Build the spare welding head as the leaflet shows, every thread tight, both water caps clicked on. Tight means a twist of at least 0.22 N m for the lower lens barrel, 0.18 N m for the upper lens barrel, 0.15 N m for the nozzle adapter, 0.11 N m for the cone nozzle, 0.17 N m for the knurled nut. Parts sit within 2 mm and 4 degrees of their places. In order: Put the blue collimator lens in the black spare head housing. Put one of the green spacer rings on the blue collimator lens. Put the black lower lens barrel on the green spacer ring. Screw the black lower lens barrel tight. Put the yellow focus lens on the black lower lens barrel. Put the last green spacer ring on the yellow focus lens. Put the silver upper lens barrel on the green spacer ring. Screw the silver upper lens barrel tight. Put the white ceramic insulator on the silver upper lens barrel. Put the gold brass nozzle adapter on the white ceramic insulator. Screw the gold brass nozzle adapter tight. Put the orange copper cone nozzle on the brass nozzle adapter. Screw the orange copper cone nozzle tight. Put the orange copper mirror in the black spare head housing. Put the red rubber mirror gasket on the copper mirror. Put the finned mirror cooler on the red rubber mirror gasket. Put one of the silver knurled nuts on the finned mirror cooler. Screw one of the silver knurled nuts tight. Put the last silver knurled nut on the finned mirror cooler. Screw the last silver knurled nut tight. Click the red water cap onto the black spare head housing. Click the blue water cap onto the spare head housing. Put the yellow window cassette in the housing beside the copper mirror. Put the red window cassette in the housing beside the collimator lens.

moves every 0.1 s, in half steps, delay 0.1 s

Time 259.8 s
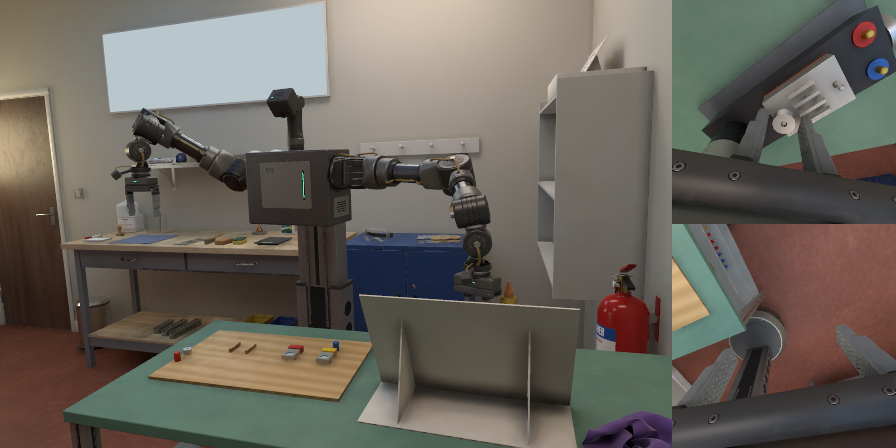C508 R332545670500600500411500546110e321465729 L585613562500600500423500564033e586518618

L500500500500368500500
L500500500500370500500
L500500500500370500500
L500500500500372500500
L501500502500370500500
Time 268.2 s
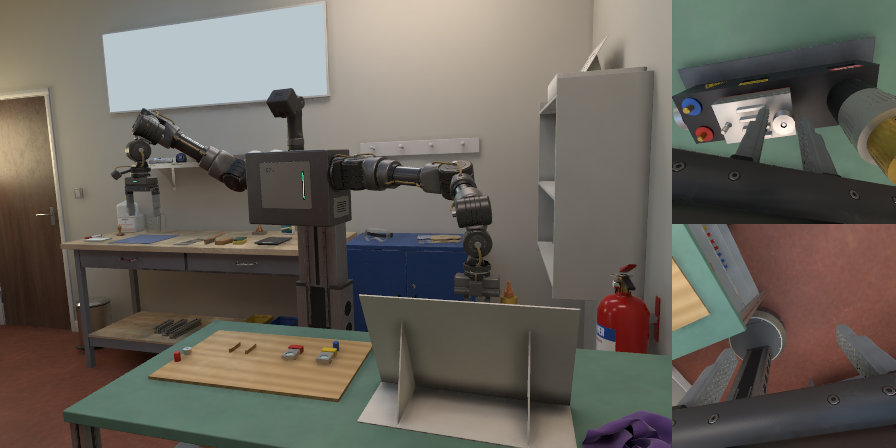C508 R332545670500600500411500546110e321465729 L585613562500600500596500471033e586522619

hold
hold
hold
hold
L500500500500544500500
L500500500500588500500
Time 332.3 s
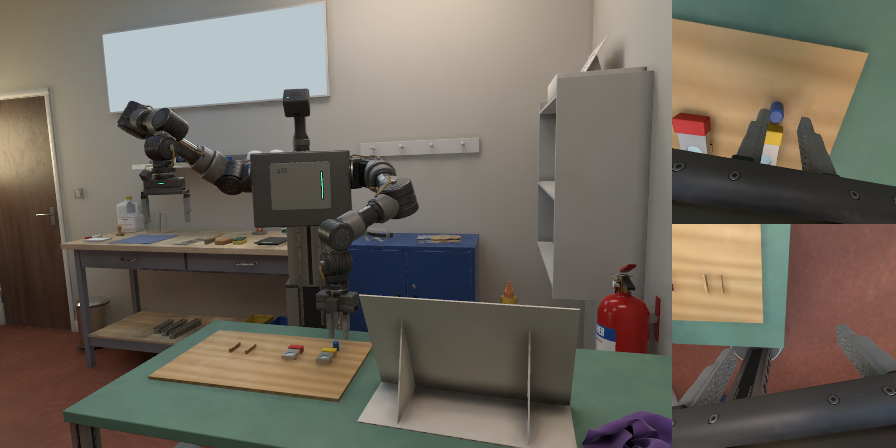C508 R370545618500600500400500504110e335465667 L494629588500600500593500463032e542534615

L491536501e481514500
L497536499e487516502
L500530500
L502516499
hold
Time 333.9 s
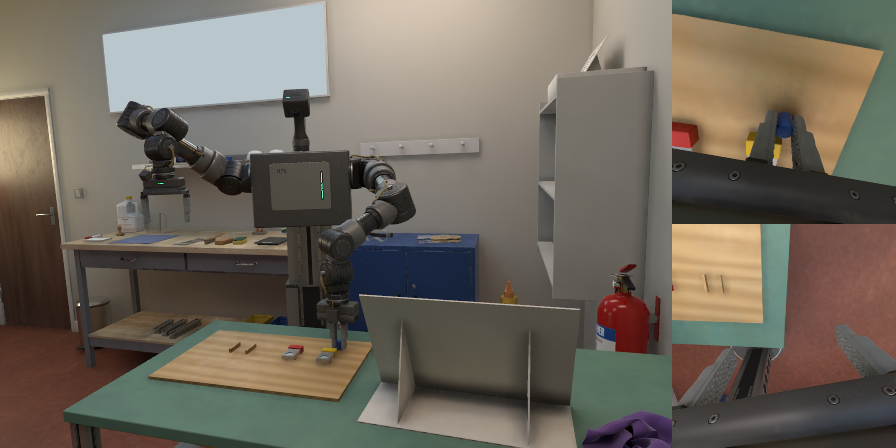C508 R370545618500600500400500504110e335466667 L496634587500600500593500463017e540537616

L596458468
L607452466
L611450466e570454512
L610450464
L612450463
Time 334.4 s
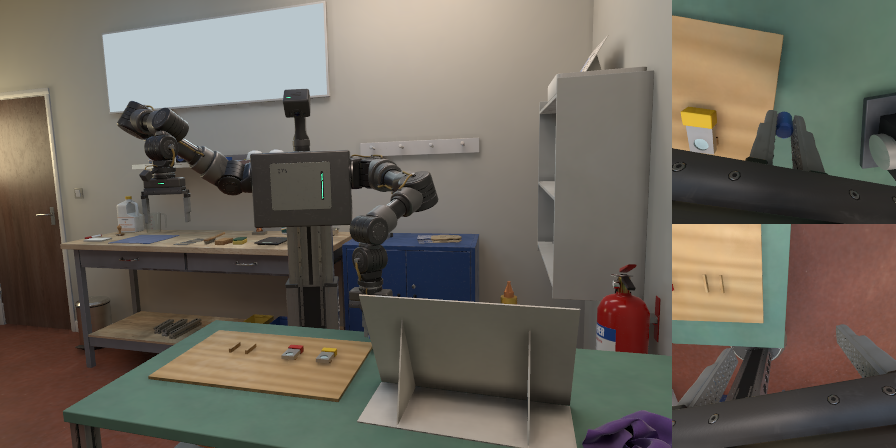C508 R370545618500600500400500504110e335466667 L520624579500600500593500463017e557529617

L610452464
L610456464
L606462464
L596476468
L578492473
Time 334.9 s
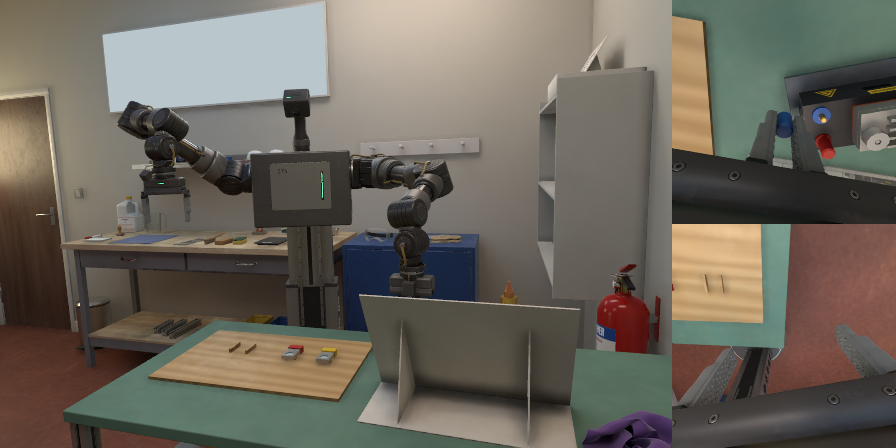C508 R370545618500600500400500504110e335466667 L547613570499600500593501463017e569521621

L551510483
L528520491
L509518496
Le497498499
Re500500500
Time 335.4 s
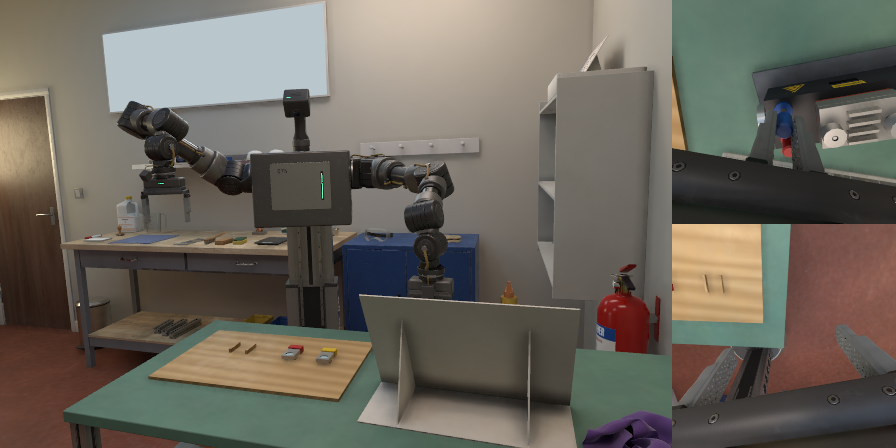C508 R370545618500600500400500504110e335466667 L556615566500600500593500463017e569522622

hold
L498496501
hold
hold
L500504500
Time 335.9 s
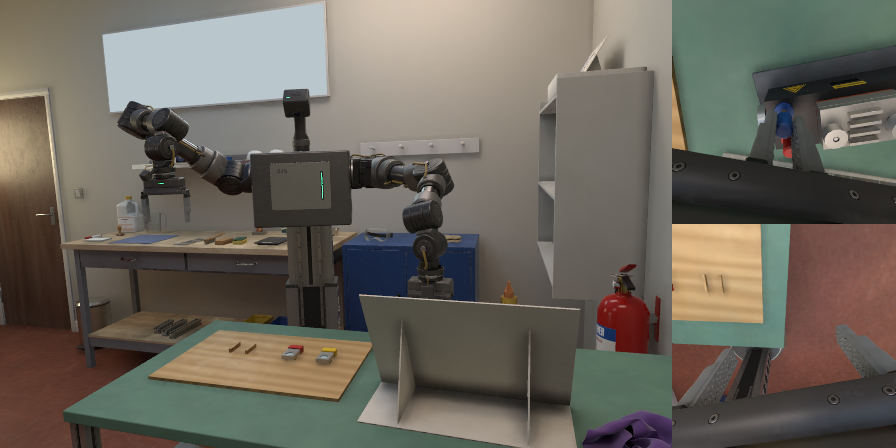C508 R370545618500600500400500504110e335466667 L556615567500600500593500463017e569521621

L499508503
L499512503
L500512500
L500516500
L500518500
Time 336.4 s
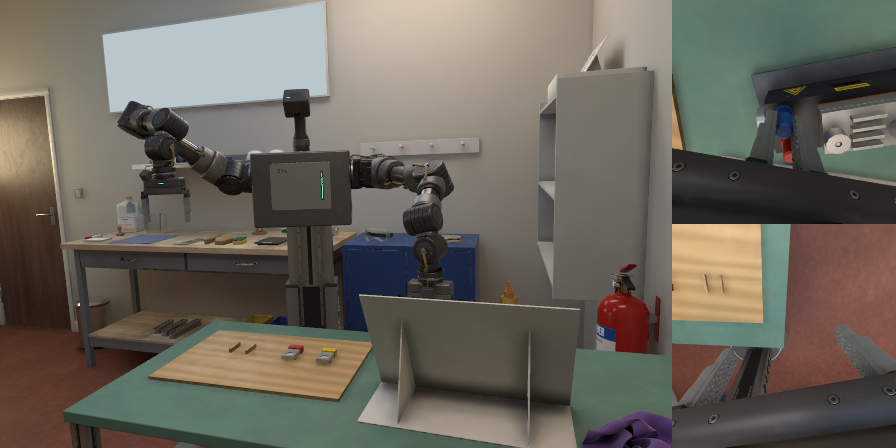C508 R370545618500600500400500504110e335466667 L556617567500600500593500463017e569522621

L500526500
L500532500
hold
hold
hold
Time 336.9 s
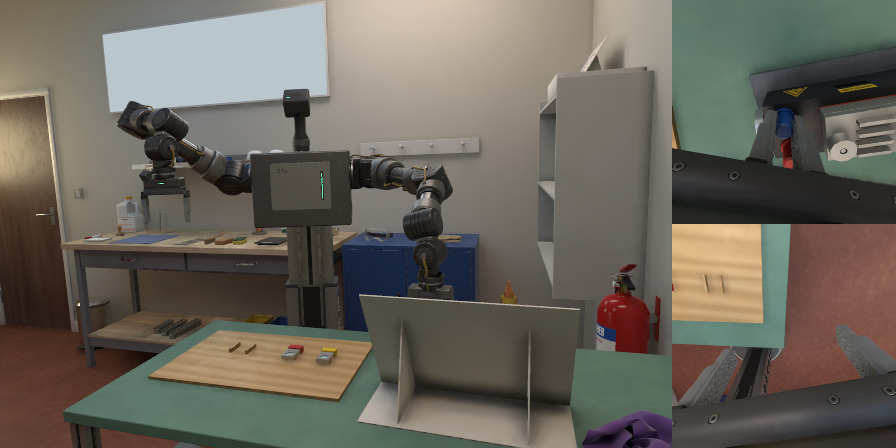C508 R370545618500600500400500504110e335466667 L556620566500600500593500463017e568524621

hold
hold
L502502499500500500500
hold
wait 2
L500500500
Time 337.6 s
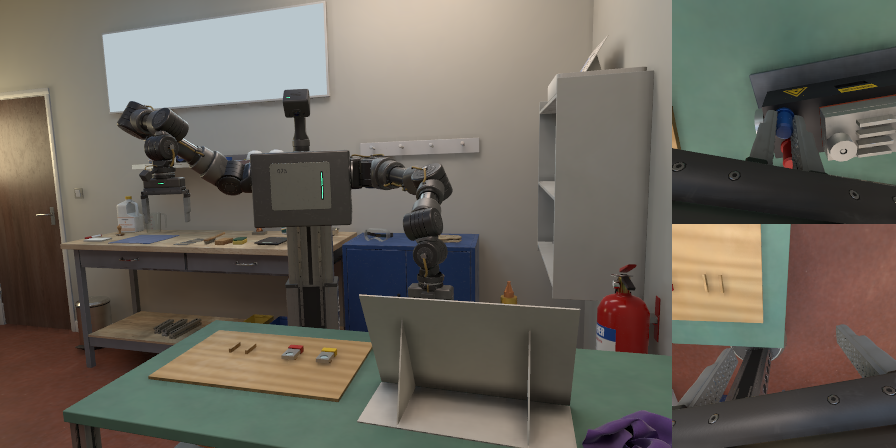C508 R370545618500600500400500504110e335466667 L556620566500600500593500463017e568524621

hold
hold
hold
L500500500500500500511
hold
hold
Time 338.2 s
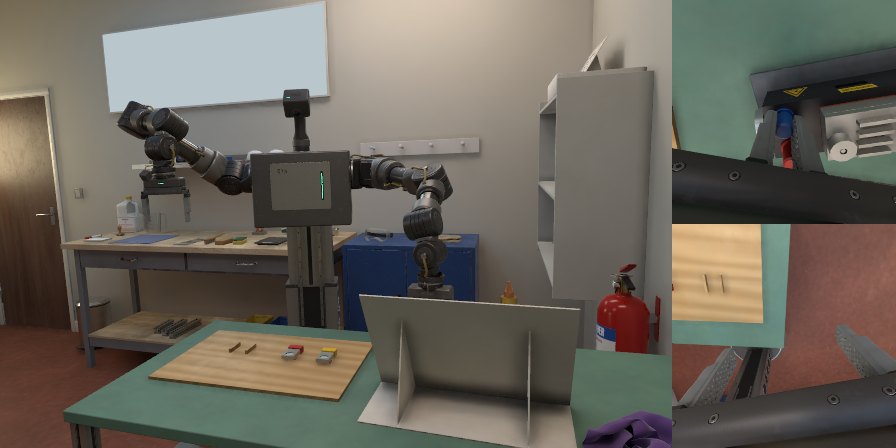C508 R370545618500600500400500504110e335466667 L556620566500600500593500463023e568524621

hold
L500496500
L501484502
L498468504
L493444504
L478428507498500501503
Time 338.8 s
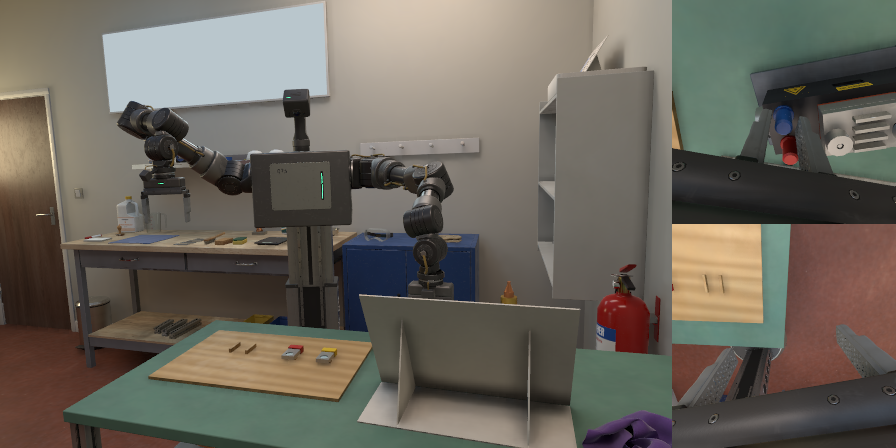C508 R370545618500600500400500504110e335466667 L556618566500600499593500463028e569522621

L446436512496500501500
L410458520494498502511
L380486525494496502500e482492490
L370504525493496504509e467500486
L368520524493496504500
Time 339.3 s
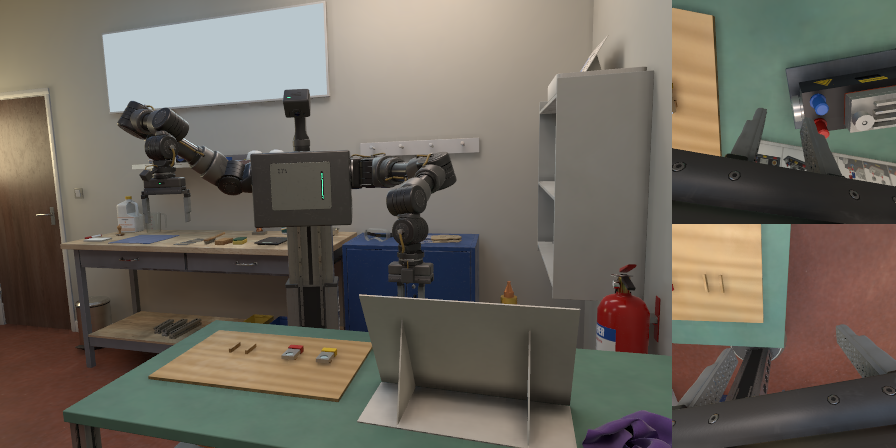C508 R370545618500600500400500504110e335466667 L541605570499600495593499464039e571515622

L370528525493496504506
L372534526491494504500
L372540526491496504500
L376548526491496504500
L384556523492496503500e421544485
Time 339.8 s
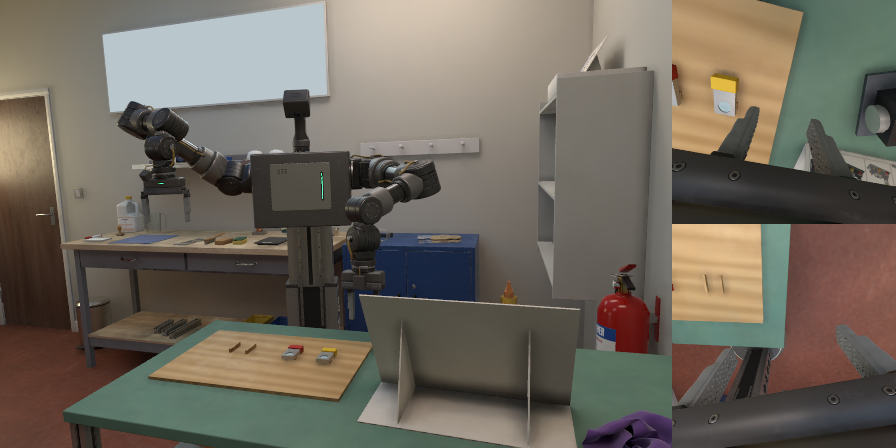C508 R370545618500600500400500504110e335466667 L509612576497599488595500468054e557521617

L408562520494496502500e432544492
L434562512495498503500e445544496
L465556509497498502500
L485540503
L497524502
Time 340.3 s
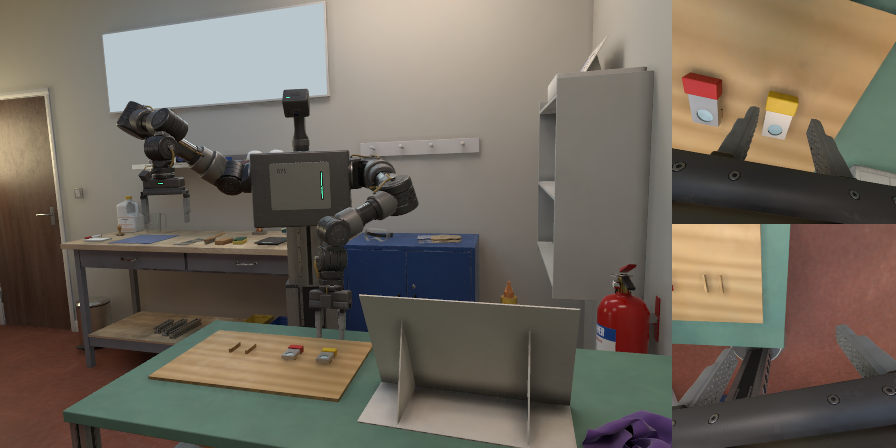C508 R370545618500600500400500504110e335465667 L488626580495599484596500471054e542532615

hold
hold
hold
L502500499
L502514499
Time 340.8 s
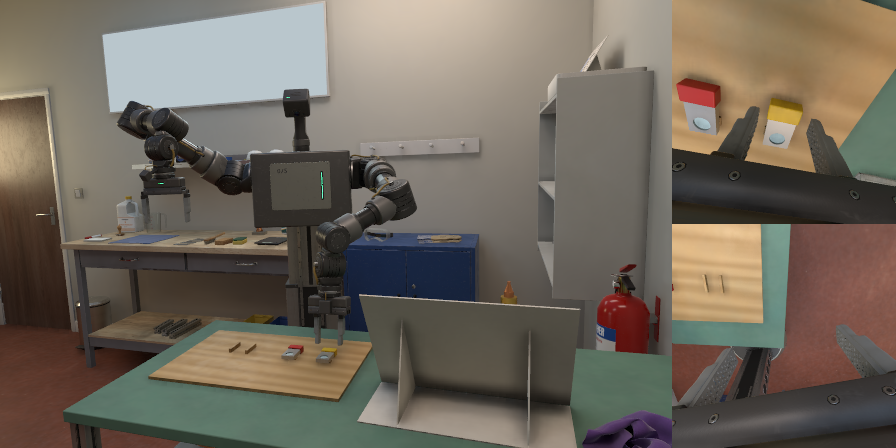C508 R370545618500600500400500504110e335465667 L488630580495598483596500471054e541534615

L503528501500502500500
L501536502
L500530500
L498518501
L500506500
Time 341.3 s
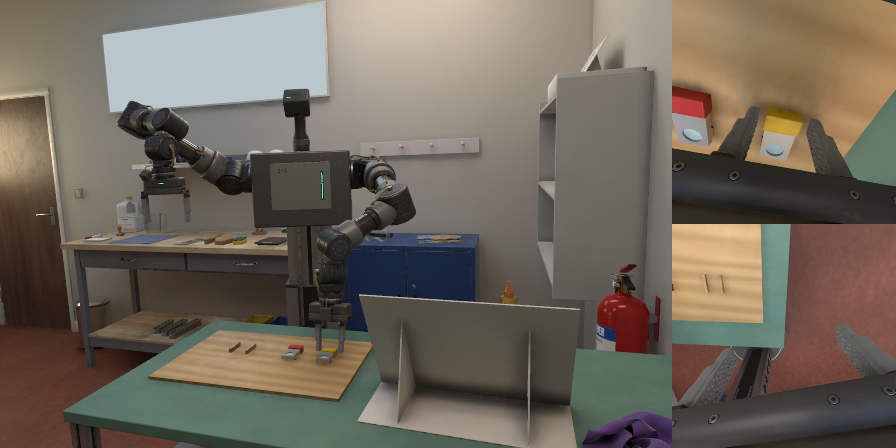C508 R370545618500600500400500504110e335465667 L488635580495598483595500470054e540538616

L500500500
L501500502500500500460
L500500500500500500460
L500500500500500500460
hold
L500500500500500500460
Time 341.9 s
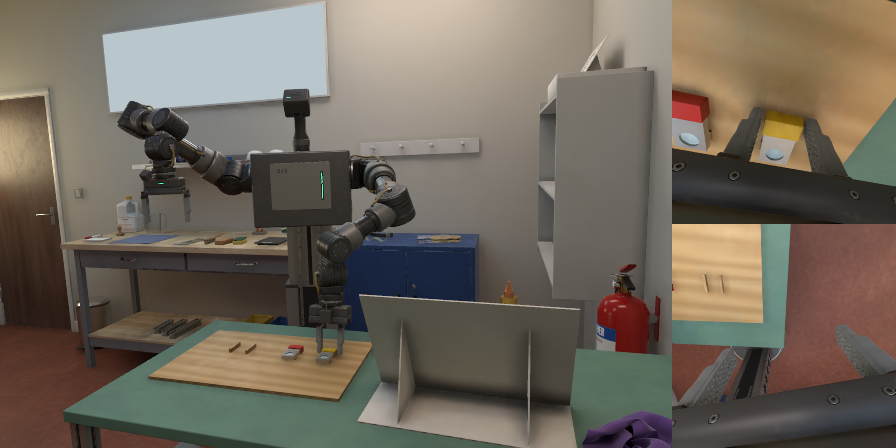C508 R370545618500600500400500504110e335465667 L488636580495598483595500470040e540539616

hold
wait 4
L510488505
L525476512500498500500
L555464526498494501500e567470504
L584460538500492500500
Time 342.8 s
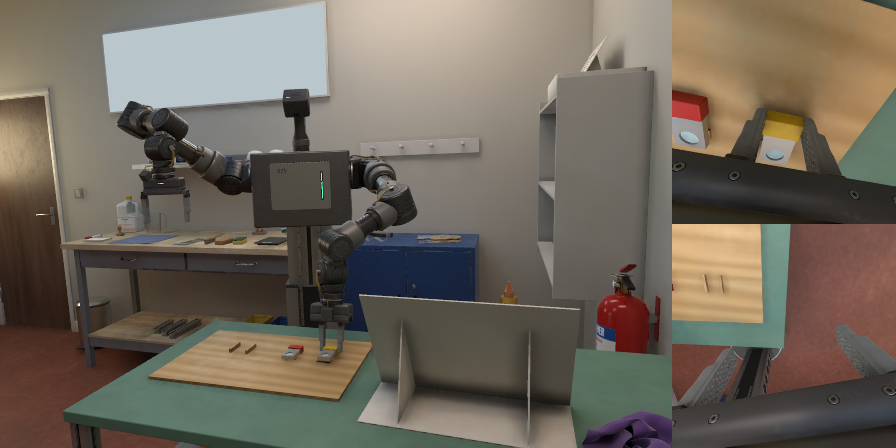C508 R370545618500600500400500504110e335465667 L490634581495598483595500470039e543538616

L608460549500490500500
L617462551501488502500
L621468550501488502500e618470542
L625468542502486499500
L628466531502486499500
